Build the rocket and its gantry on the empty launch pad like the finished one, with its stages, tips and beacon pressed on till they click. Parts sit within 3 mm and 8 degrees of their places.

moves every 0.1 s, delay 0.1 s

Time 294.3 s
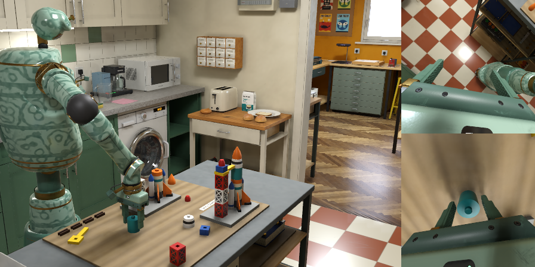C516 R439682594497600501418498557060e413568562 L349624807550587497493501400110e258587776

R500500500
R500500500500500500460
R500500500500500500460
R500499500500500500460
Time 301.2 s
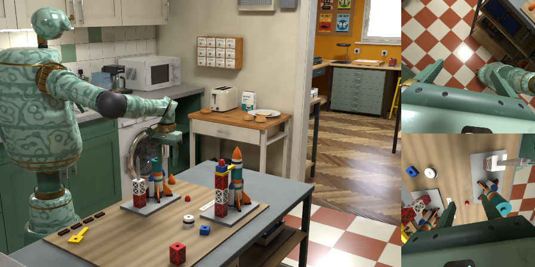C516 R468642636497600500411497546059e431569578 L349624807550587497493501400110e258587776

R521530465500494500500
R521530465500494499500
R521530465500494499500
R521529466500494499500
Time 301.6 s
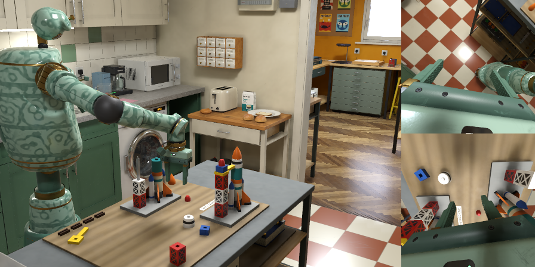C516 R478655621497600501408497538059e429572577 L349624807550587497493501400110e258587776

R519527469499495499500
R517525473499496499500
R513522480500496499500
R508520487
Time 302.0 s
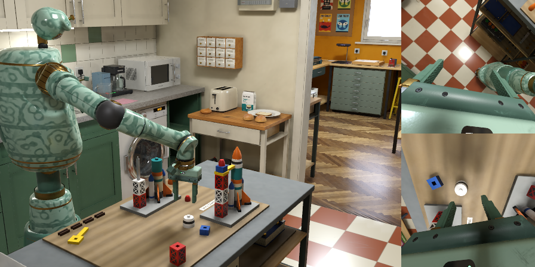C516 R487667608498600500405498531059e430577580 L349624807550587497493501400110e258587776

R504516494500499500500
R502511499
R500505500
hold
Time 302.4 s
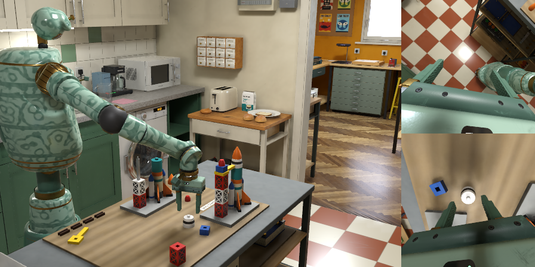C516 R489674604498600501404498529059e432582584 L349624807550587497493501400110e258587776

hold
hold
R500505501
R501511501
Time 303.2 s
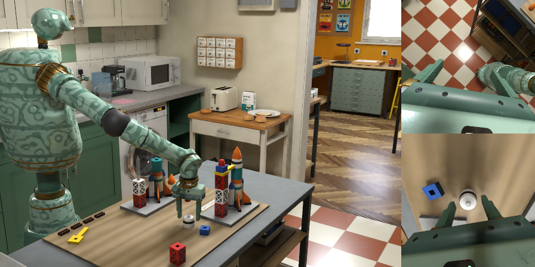C516 R489682604498600500404498529059e433586588 L349624807550587497493501400110e258588776

R499509500
R500503500
R500501500
hold
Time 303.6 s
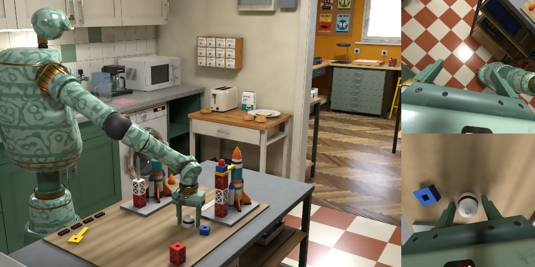C516 R489687604498600500404498529059e433589591 L349624807550587497493501400110e258587776

hold
R500499499500500500460
R500499499500500500460
R500500500500500500460
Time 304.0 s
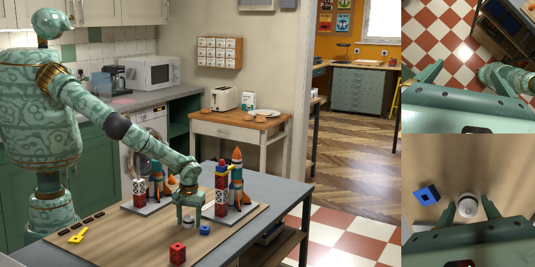C516 R489687604498600500404498529051e433590591 L349624807550587497493501400110e258587776

R500500500500500500490
R499498500500500500490
R499491500500500500490
R499483501
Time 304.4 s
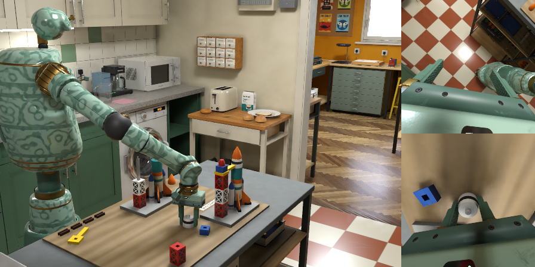C516 R489687604498600500404498529042e433589591 L349624807550587497493501400110e258587776

R495475508500499500500
R490470516500498500500
R485466524500497500500
R482462530500497500500
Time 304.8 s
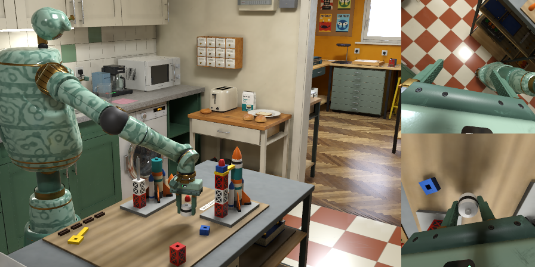C516 R486676609499600500404499527042e432583584 L349624807550587497493501400110e258587776

R480460532500497501500
R479460533500496501500
R480461533501496501500
R480461534501497501500
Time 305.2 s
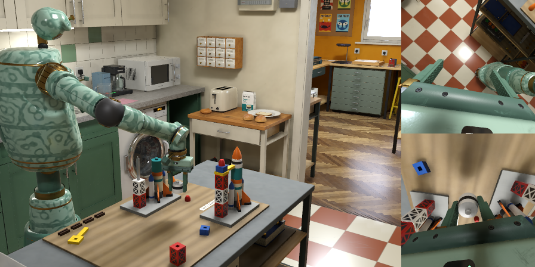C516 R477659622499600500402499522042e430574578 L349624807550587497493501400110e258587776

R479461534500497501500
R479462534500496501500
R479464536500496501500e509489508
R477468538500496501500
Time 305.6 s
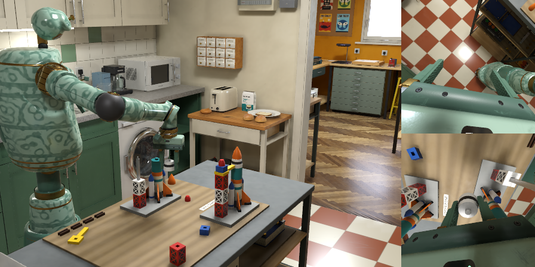C516 R468642636498600500401498517042e431570578 L349624807550587497493501400110e258587776

R476477539500496500500
R477486538500496500500
R480492533500496501500
R485497526500497501500
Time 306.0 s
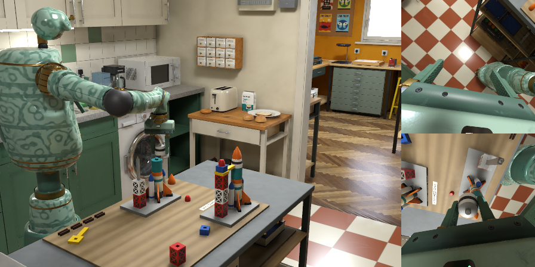C516 R458633652498600499401498511042e436568584 L349624807550587497493501400110e258587776

R490507516
R495514507
R498515502
R500512500
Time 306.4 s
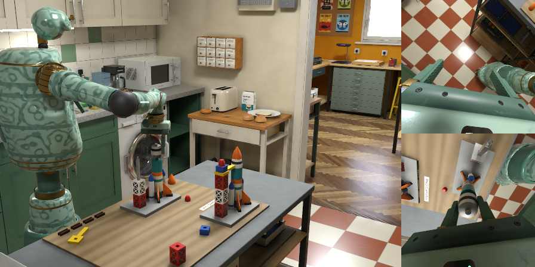C516 R454637658497600499400497509042e439570590 L349624807550587497493501400110e258587776

R500507500
hold
hold
R500500500
R500502500
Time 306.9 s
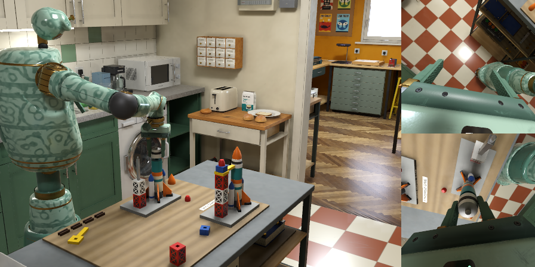C516 R454640658497600499400497509042e439571590 L349624807550587497493501400110e258587776

R500505500
R499506500
R499507500
R500509500
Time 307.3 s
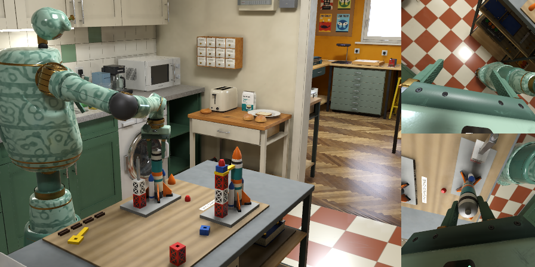C516 R454641658497600499400497509042e439572590 L349624807550587497493501400110e258587776

R500509500
R500511500
R500514499
R500515499
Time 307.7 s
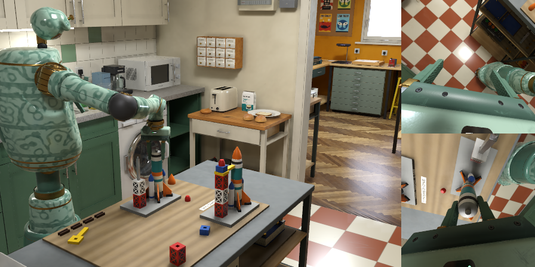C516 R454643659498600499400498509042e439573591 L349624807550587497493501400110e258587776

hold
hold
hold
R500510499
R500505499
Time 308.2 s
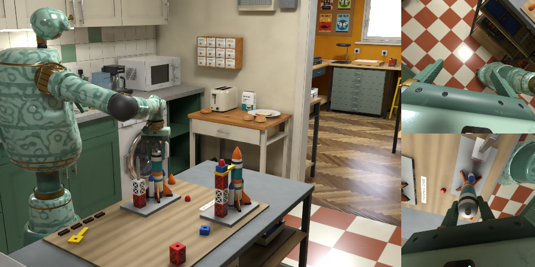C516 R454643659498600500400498509042e439573591 L349624807550587497493501400110e258587776

R500502499
R499500499
R499500499
R499500499500500500513
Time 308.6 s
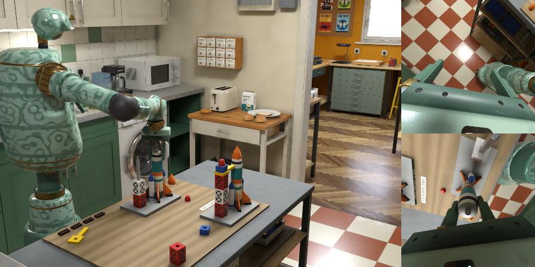C516 R455643659498600500400498509042e439573590 L349624807550587497493501400110e258587776

hold
hold
hold
R500498500
R500491500
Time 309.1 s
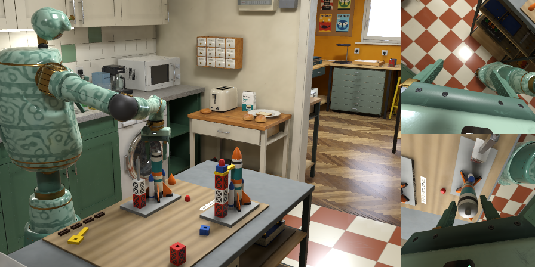C516 R454643658498600500400498509055e439573590 L349624807550587497493501400110e258587776

R500484500
R500478501
R501476504
R504480514
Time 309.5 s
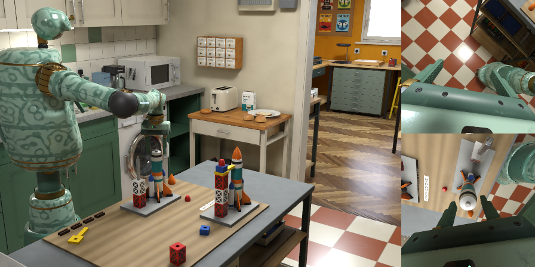C516 R455635659498600500400498509055e439570590 L349624807550587497493501400110e258587776

R506487525500500500497
R509499535
R510510541500499500500
R509523539
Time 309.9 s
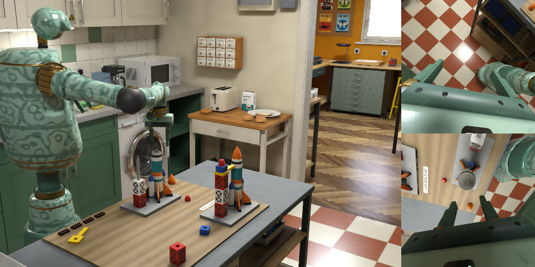C516 R458632671497600499400497509052e443569599 L349624807550587497493501400110e258587776

R509533535
R508538532
R508540531
R508540531
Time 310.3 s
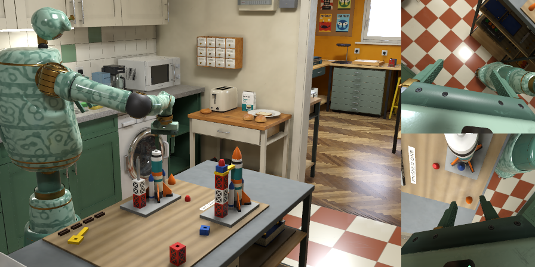C516 R461646686497600499400497508052e447577615 L349624807550587497493501400110e258587776

R507540530
R507538528501499499500
R506535525
R505529520
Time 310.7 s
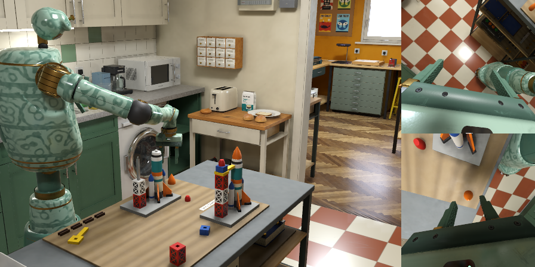C516 R464663699497600500400497508052e444587631 L349624807550587497493501400110e258587776

R503524513500500499500
R502519506
R501513501
R500506500
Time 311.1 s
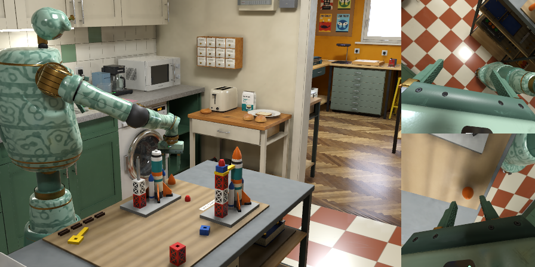C516 R466672704497600499400498508052e441592641 L349624807550587497493501400110e258587776

hold
R500500500
hold
R500501499
R500505499
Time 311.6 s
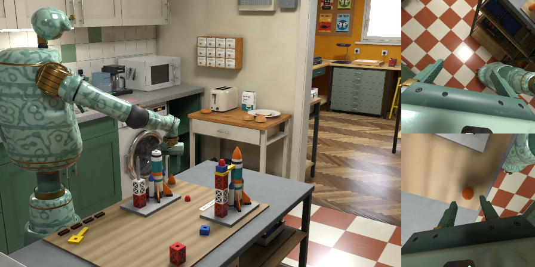C516 R466673704498600500400498508052e440593642 L349624807550587497493501400110e258587776

R500511500
R500521500
R500529500
R499527500
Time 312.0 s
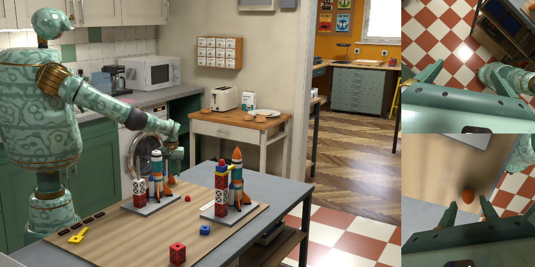C516 R466680704498600500400498508052e438596644 L349624807550587497493501400110e258587776

R500519500
R500510499
R500504499
hold
